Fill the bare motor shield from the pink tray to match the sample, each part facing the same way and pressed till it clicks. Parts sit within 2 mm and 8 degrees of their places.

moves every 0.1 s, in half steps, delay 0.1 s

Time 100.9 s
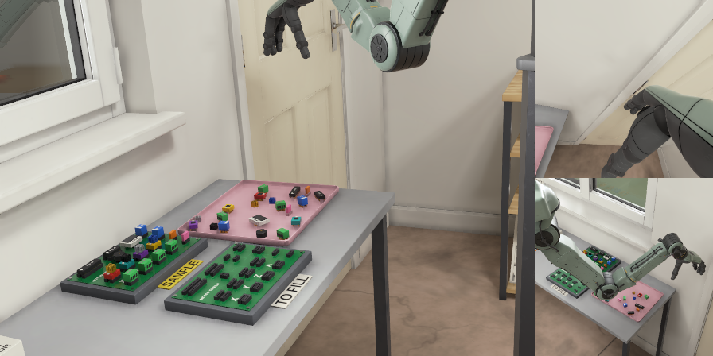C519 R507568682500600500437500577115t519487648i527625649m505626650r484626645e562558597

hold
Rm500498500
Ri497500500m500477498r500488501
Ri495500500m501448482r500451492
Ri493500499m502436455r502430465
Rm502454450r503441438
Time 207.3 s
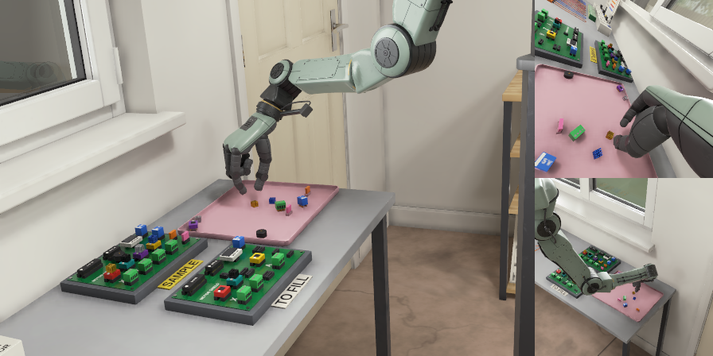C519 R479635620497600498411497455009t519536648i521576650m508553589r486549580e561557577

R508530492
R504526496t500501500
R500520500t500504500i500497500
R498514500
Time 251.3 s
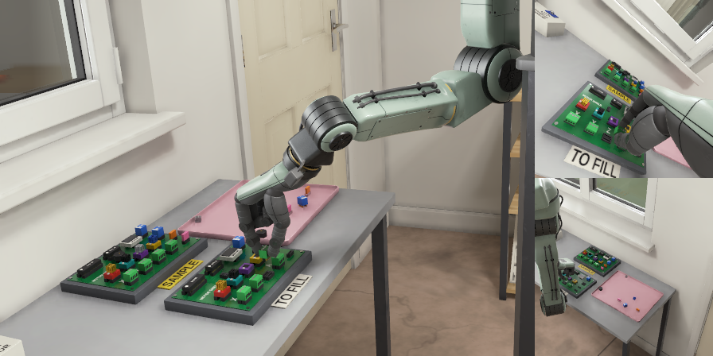C519 R488629519497600503415496552002t519540648i522569650m508554576r487551567e592566548

R498522496
R500514500
R500508500
hold
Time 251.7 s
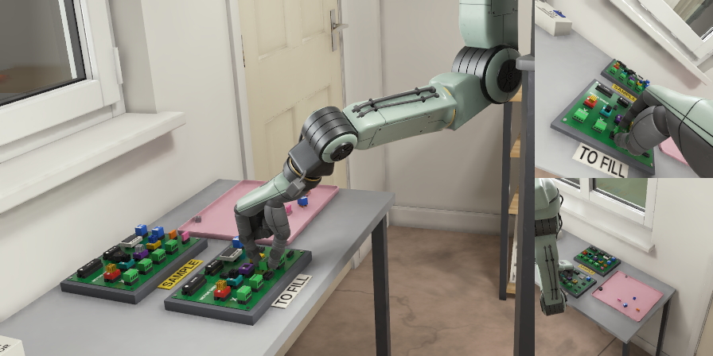C519 R488633518497600501415497552002t519540648i522569650m508554576r487551567e592566548

hold
hold
R502504500502504500500
R504506498504506500500
hold
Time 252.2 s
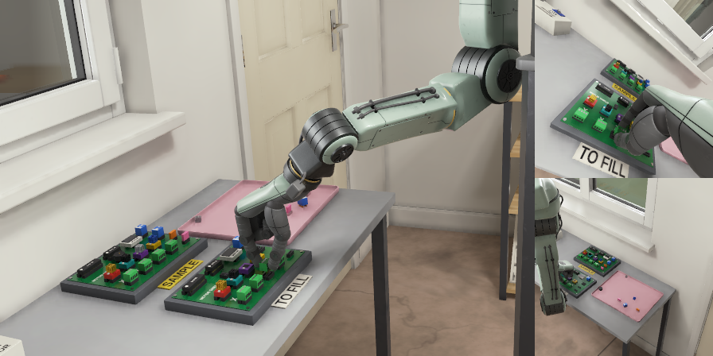C519 R488634519497600503416496553002t519540648i522569650m508554576r487551567e591566547

R500504498
R500506500
R500508502
R500508500
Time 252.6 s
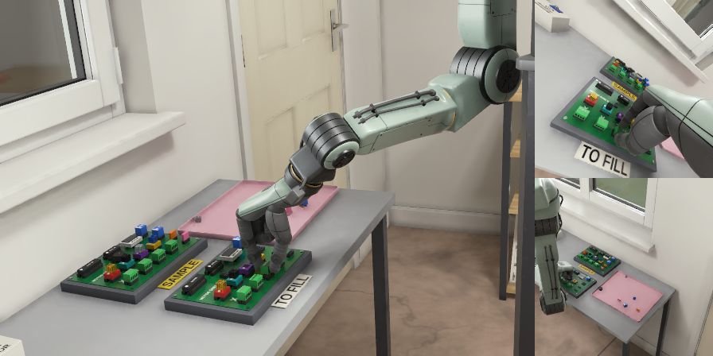C519 R488635518497600503416496554002t519540648i522569650m508554576r487551567e591566547

R500508500
R502510500
R502512500
hold
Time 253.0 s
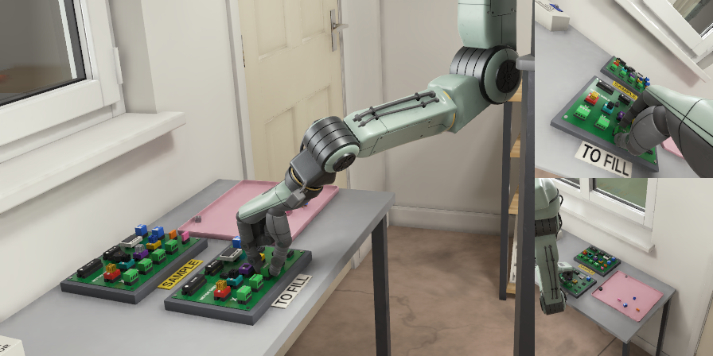C519 R488636518497600503416495554002t519540648i522569650m508554576r487551567e591566547

R502510502
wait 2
R502506500t502506498i501494498
R500502500t500499500i500499500
R500500500i500501500
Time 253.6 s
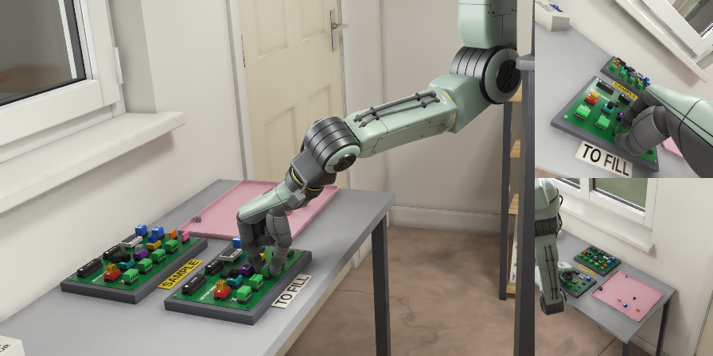C519 R488636518497600503416495554002t519540648i522569651m508554576r487551567e591566547

R500498500
R502490502t500499500i500501500
R502480504i500501500
R501470518502500500500t500496500i499503500
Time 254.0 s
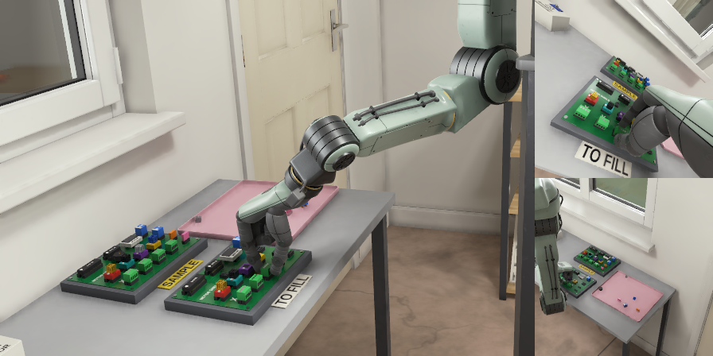C519 R488634519497600503416496554005t519538649i522571651m508554576r487551567e591566547

R500466540t500499500i499501500m500500501r500499501
R500470570504500498500t500501500i499502500m500498505r500498506
R501478594506500498500t501503500m500497507r500497508
R504488608506500498500t500503500i500500499m500500506r500498508
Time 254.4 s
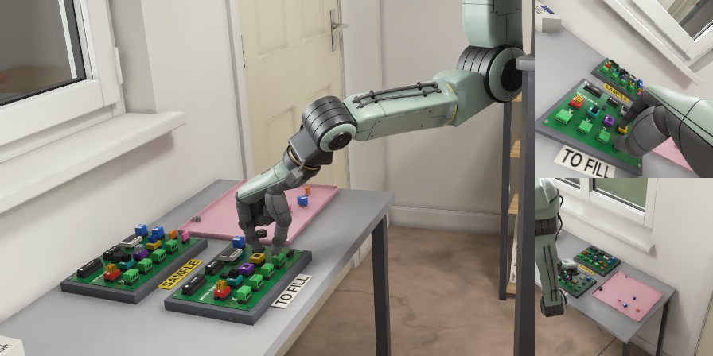C519 R488628530498600505416495554006t519537649i521573651m508553579r487550571e597565549

R504496614506500500500m500500504r500499506
R506500614508498500500m500500503r500500504
R508500613508498498500m500500503
R512500609m500500503
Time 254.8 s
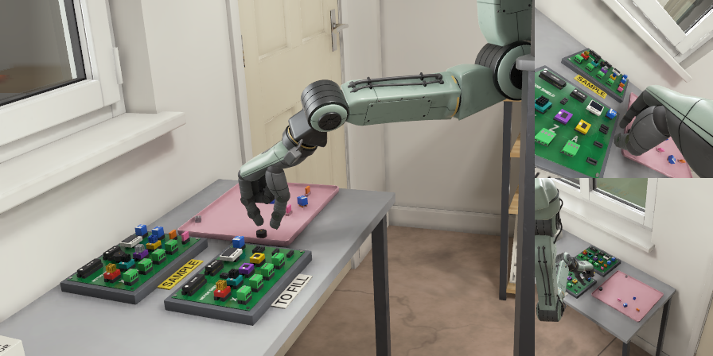C519 R490627555499600509415494552004t519540649i521573650m508552585r487548579e604565547

R515500607506500500500m500500503r500500501
R519502605508500500500m500500503
R523502605508500500500
R527500605508500500500
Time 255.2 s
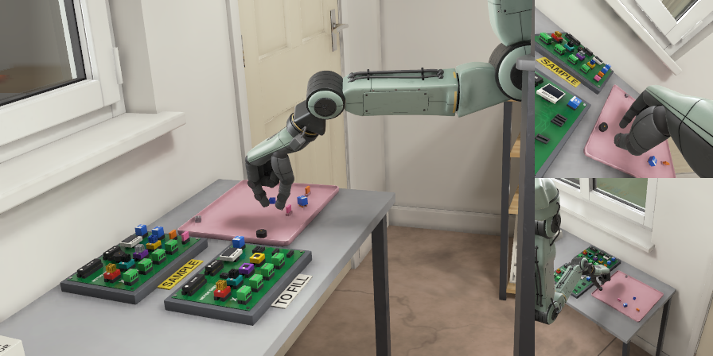C519 R493627578500599512415493552004t519540649i521573650m508552588r487548580e605564541

R531500604508500498500
R533500602508500498500
R535500602506500498500
R539500602506500498500
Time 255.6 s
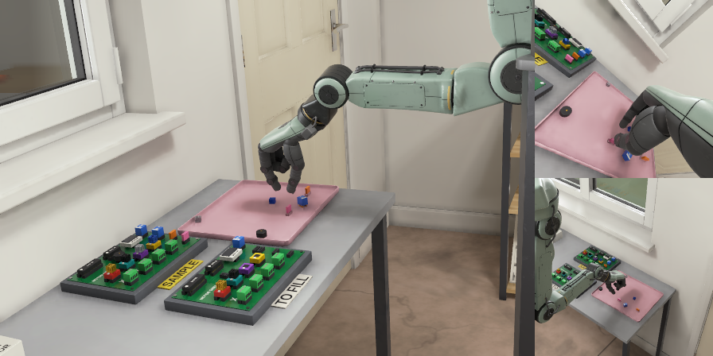C519 R500627601500599516414492551004t519540649i521573650m508552589r487548580e602565537

R541504600508500498500
R541512596508500498500
R540520588508500498500
R531526568
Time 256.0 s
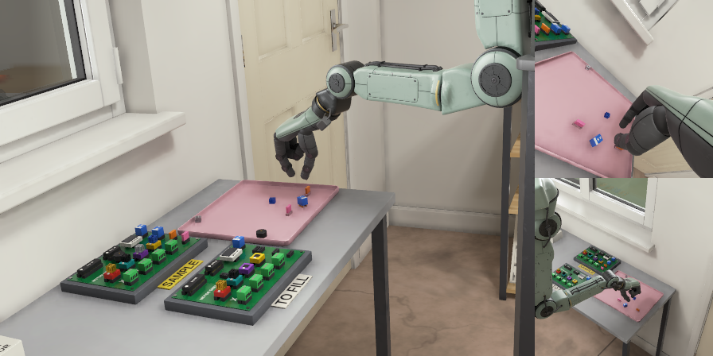C519 R509628623501598520414491550004t519540649i521573650m508552589r487548580e595565538

R520528545504500498500
R509522522
R502514508
R500508500
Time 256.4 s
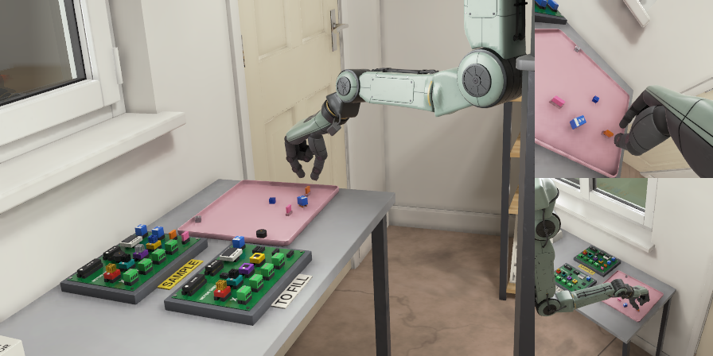C519 R513633631501598522414490550004t519540649i521573650m508552589r487548580e592566541

hold
hold
R496510494500498500500
R495518488
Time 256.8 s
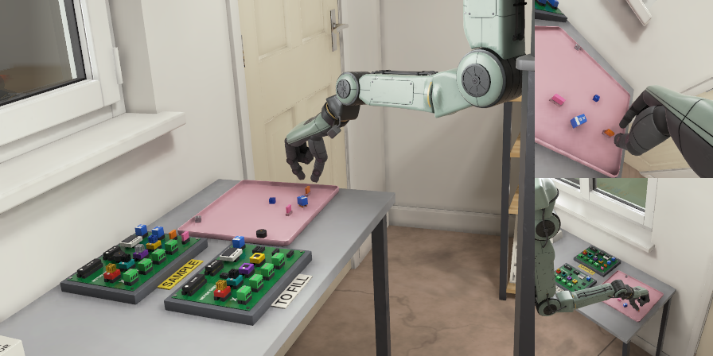C519 R513634631502597523414490550004t519540649i521573650m508552589r487548580e592566541

R497524490
R500526496t500501500
R500520500t500505500i500496500
R500512502
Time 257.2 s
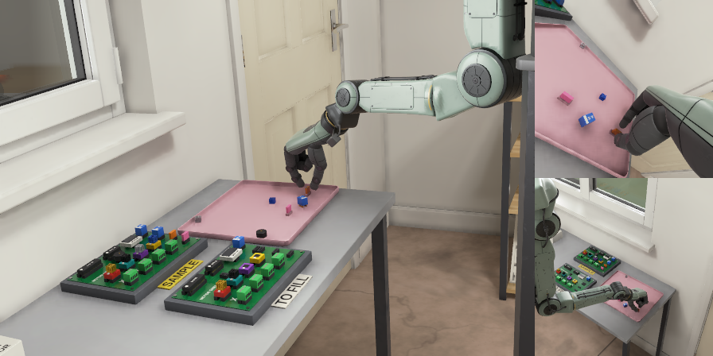C519 R512640630502597522413490549003t519540649i521573650m508552589r487548580e592566541

Rt500505500
Rt500504500i500496500
Rt500504500i500496500
Rt500504500i500496500
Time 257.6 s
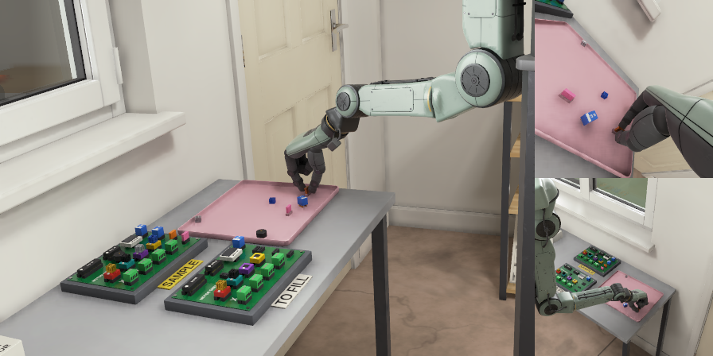C519 R512640630502597522413490549000t519546649i522569650m508552589r487548580e592566541

Rt500503499i500498499
R500492498t501507497i501494497m500500498r500501497
R498482496t501510496i501491496m500500496r500500496
R491472484t501509497
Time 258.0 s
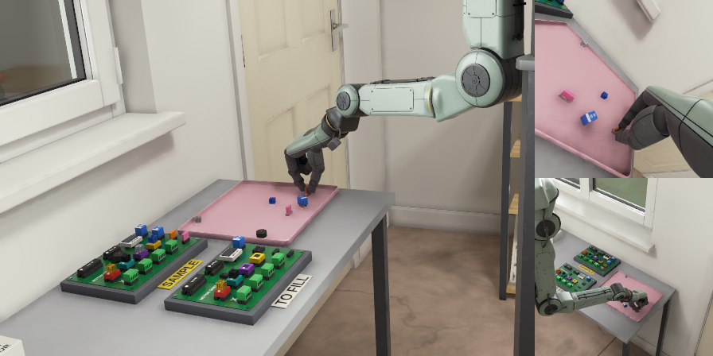C519 R512639630502597522413490549000t519547648i522567650m508552588r487549578e593566541

R482466465i501491497m500500496r500500497
R469470438m500500496r500500497
R456476418m500500496r500500497
R455488408m500500496r500501497
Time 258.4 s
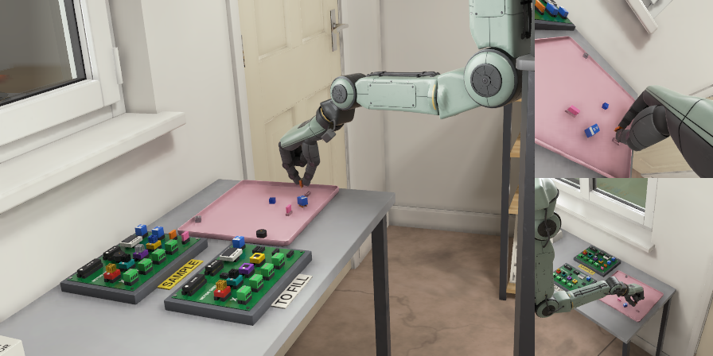C519 R507633619502597523413490549000t519547648i522567649m508552583r487549574e598565538

R455496406m500500496r500501497
R461502406
R467502408m500501497r500501497
R471500406498502502500
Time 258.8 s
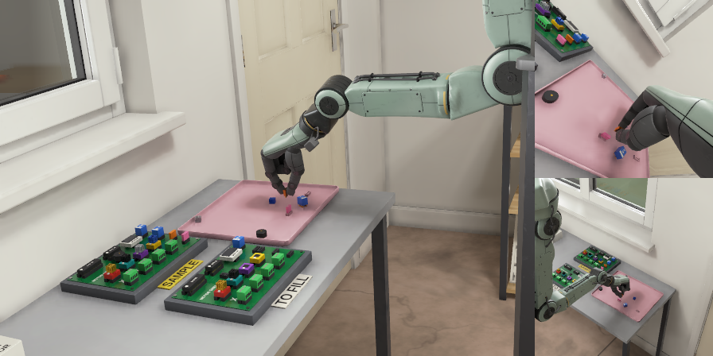C519 R498632599502597523414490549000t519547648i522567649m508552578r487549571e603565540

R477500405
R481502403498500500500m500501499r500501498
R485504403
R489502401
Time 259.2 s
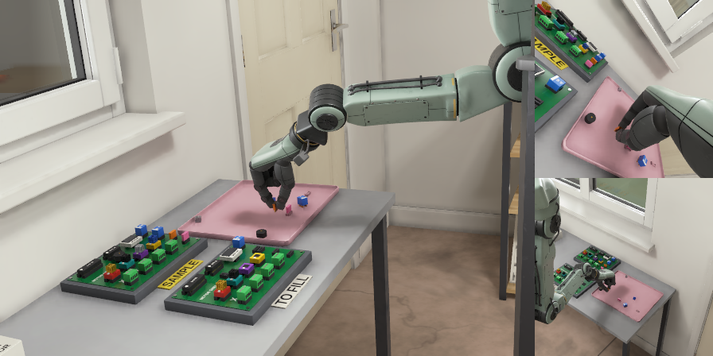C519 R493631578501597524414489550000t519547648i522567649m508554576r487551568e605564545

R493502400
R497502398
R501502396
R503502408
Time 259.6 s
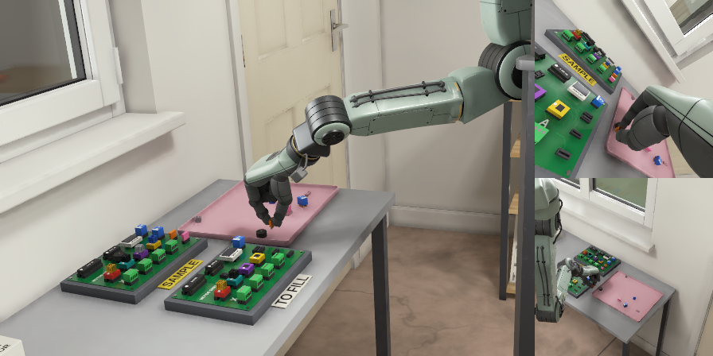C519 R492631556501597524414489550000t519547648i522567649m508554576r487551567e602565549

R502502430498502498500
R502504456
R501506478
R500508494
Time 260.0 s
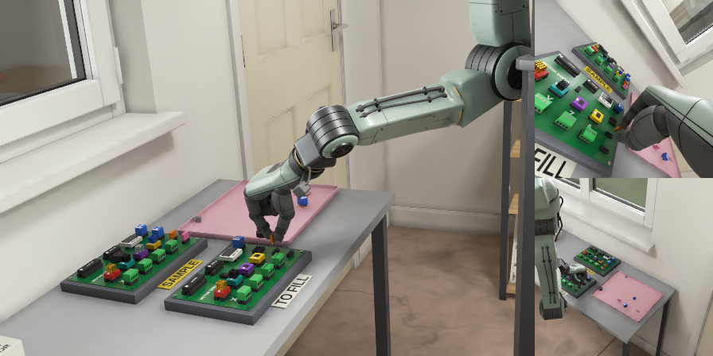C519 R492632542501597524415489551000t519547648i522567649m508554576r487551567e598565550

R500508498
R500506500
hold
R500500500498500500500
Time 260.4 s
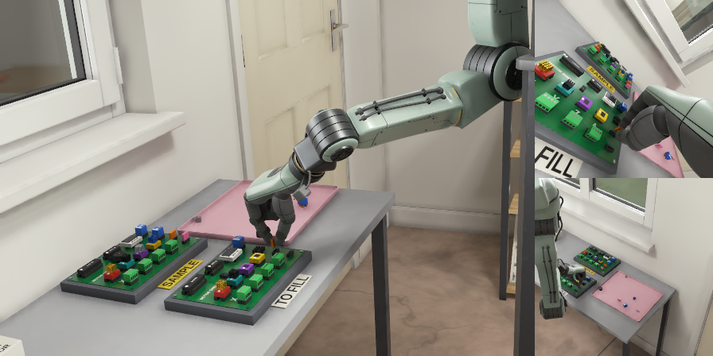C519 R492633542502597523415490551000t519547648i522567649m508554576r487551567e598565549

hold
hold
R502504500502502502500
R504506500504504504500
